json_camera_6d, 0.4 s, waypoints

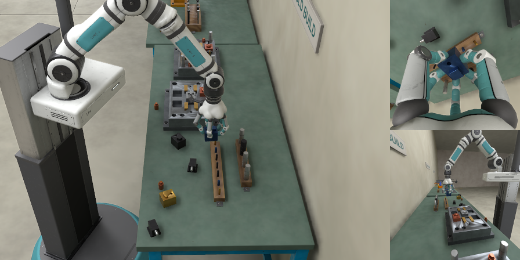R 68 3 1803, -1 77 64, 100 -5 7, 46, tips 0 -35 146, 27 -9 146, 15 25 144, -15 25 144, -25 -9 145. Base. Camera 2164, 1 -77 -64
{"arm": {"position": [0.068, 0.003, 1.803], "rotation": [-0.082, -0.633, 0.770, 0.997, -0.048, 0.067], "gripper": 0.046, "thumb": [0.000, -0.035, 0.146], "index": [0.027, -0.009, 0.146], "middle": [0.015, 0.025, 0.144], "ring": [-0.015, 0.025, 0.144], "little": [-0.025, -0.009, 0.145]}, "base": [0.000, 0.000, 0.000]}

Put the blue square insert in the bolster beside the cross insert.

{"arm": {"position": [0.030, -0.059, 1.873], "rotation": [-0.508, -0.555, 0.658, 0.861, -0.318, 0.397], "gripper": 0.031, "thumb": [0.000, -0.005, 0.129], "index": [-0.012, 0.003, 0.116], "middle": [0.013, -0.009, 0.126], "ring": [-0.011, -0.011, 0.124], "little": [0.013, 0.006, 0.115]}, "base": [0.000, 0.000, 0.000]}
